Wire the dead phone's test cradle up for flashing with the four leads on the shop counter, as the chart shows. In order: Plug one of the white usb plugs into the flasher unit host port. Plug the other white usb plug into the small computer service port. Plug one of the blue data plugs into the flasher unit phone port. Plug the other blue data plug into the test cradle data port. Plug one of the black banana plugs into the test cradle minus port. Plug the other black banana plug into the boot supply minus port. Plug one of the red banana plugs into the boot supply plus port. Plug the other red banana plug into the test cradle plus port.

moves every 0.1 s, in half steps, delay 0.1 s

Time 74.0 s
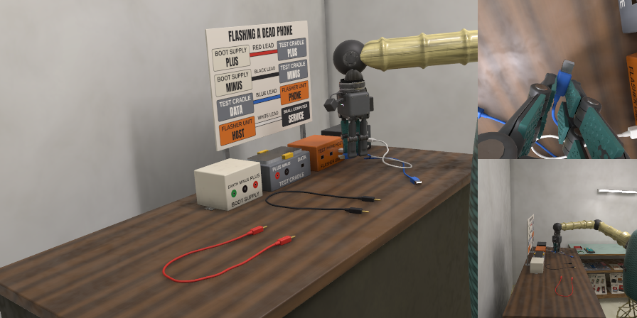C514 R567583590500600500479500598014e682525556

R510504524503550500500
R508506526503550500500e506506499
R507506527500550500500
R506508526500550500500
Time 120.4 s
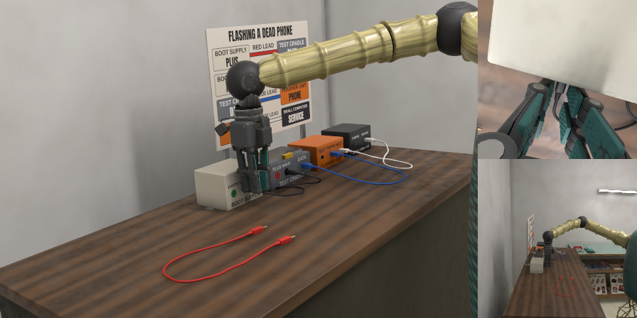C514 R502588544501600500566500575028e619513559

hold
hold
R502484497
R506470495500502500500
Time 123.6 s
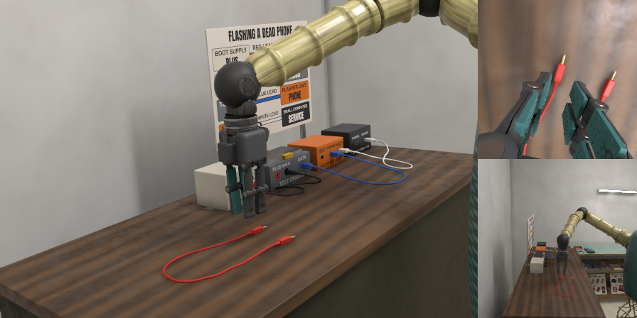C514 R498587499500600499565500424026e602491547

R498542499e489518505
R500530497e492514504
R498518499
R499510502
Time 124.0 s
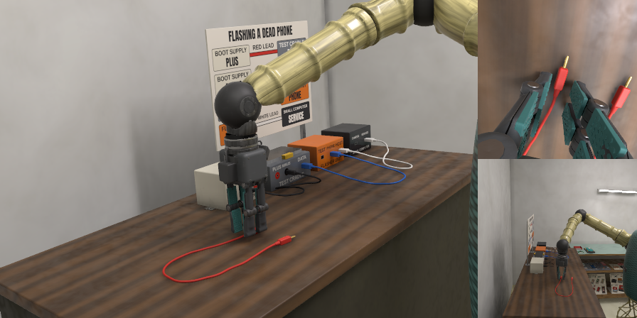C514 R497595499500600499565500424026e599496548

hold
hold
hold
R501500498500500500474
hold
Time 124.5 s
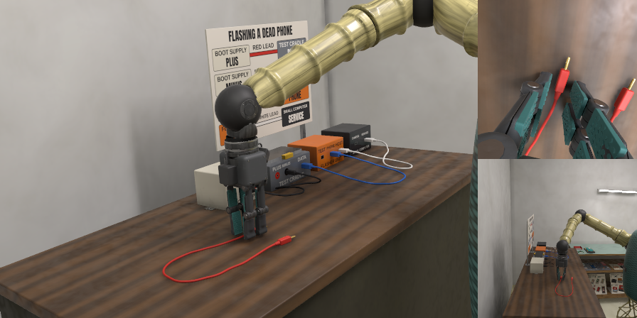C514 R497596499500600500565500424026e599496548

hold
hold
hold
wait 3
R500482503
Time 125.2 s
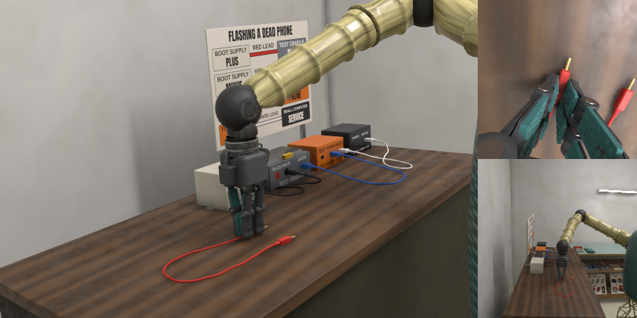C514 R497596499500600499565500424010e599496548

R502464507500496500500
R505452514500480500500e525488503
R508450516500464500500e529498508
R510458520500458500500e530500510
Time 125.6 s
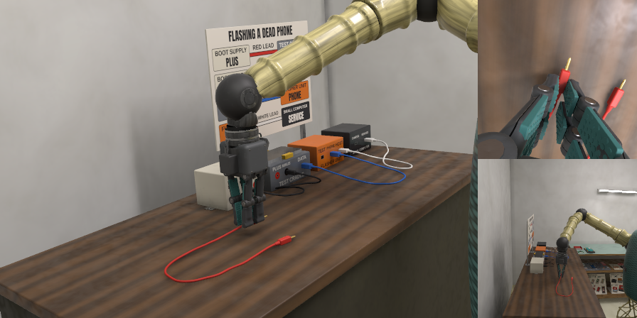C514 R498590500500600500570500428010e602494548

R512468524500460500500e529504511
R514476528500460500500e531508512
R520482534500458500500e532512514
R523490539498454499500e537518517
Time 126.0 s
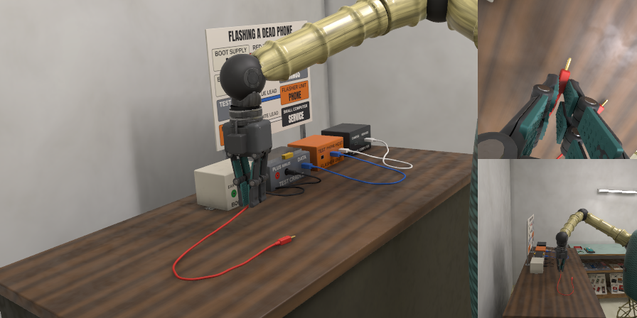C514 R501582506499600500588500453010e609495550

R527496544498452499500e540520517
R527500547501450498500e540522517
R527498547503448500500e540524517
R526498546500448500500
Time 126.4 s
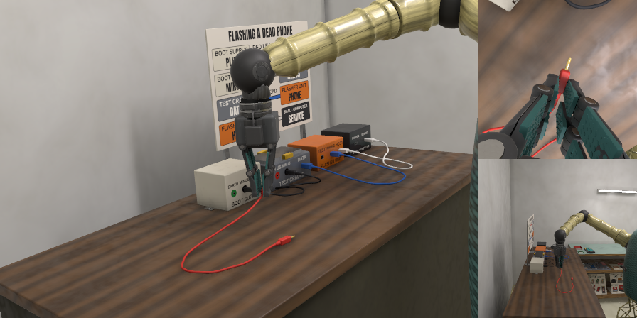C514 R506581515500600499599500486010e617499554

R526502546500448500500
R526504549500448500500e538522513
R524506549500448500500e535526513
R521508550500450500500e532526511
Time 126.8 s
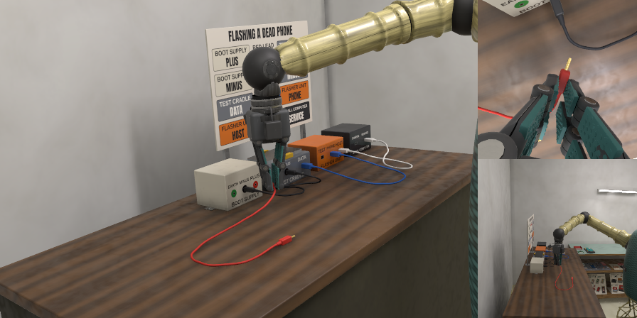C514 R512581525500600499597500525010e626504557

R519514549501450498500e527524510
R517518547501448498500e523526509
R513522547500450500500e519526509
R508522540500460500500e512522507
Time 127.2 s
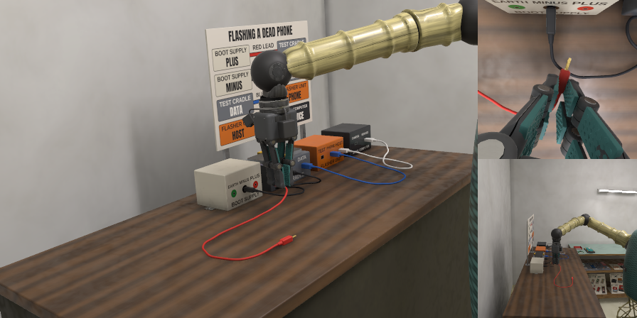C514 R516584536501600499580500559010e632509560

R503520530500474500500
R500514517502486501500
R500508510
R501502506
